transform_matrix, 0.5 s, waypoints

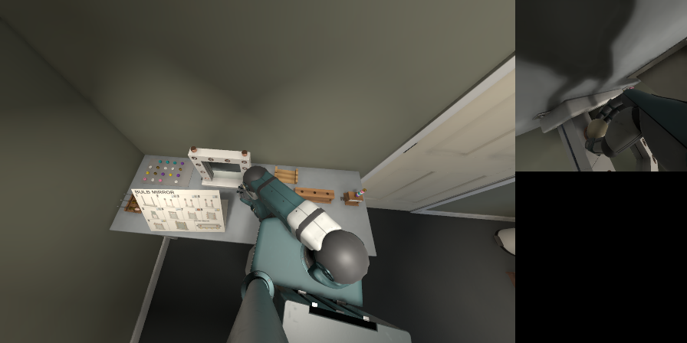R 387 342 69, 95 29 7, -23 88 -42, 36, tips 15 21 125, 21 72 126, 3 72 126. Base. Head 12 62. Camera 3 187 1028, 46 10 -88, 22 -98 0
matrix: 0.186 -0.234 0.954 0.387 -0.380 0.878 0.290 0.342 -0.906 -0.417 0.074 0.069; gripper: 0.036; thumb: 0.015 0.021 0.125; index: 0.021 0.072 0.126; middle: 0.003 0.072 0.126
base: 0.000 0.000 0.000
head: 0.218 1.082

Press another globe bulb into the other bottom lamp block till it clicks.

matrix: 0.185 -0.232 0.955 0.389 -0.381 0.879 0.287 0.341 -0.906 -0.417 0.074 0.069; gripper: 0.045; thumb: 0.015 0.016 0.125; index: 0.021 0.077 0.126; middle: 0.004 0.077 0.126
